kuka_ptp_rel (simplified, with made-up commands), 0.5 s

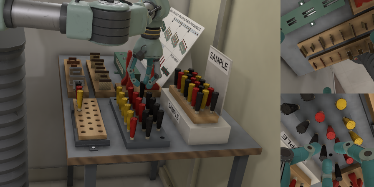R joints 89 25 -90 79 -125 109 85, 574 -133 142, -1 1 -100, -42 91 1, 26, tips 0 -21 146, 18 10 146, -18 11 146. L joints 106 39 -98 81 -116 115 -87, 566 268 248, 0 0 -100, 0 -100 0, 142, tips 0 82 147, 71 -41 147, -71 -41 147. Torso joints 321. Base. Camera 188 -1100 557, 33 85 -40, 94 -32 10

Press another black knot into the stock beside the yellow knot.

R: PTP_REL {A1 -3.90, A2 -2.16, A3 -0.52, A4 -7.05, A5 -0.53, A6 -4.34, A7 -2.67}
R: GRIP(25.8)
L: PTP_REL {A1 0.04, A2 0.09, A3 0.02, A4 0.18, A5 -0.01, A6 0.01, A7 0.10}
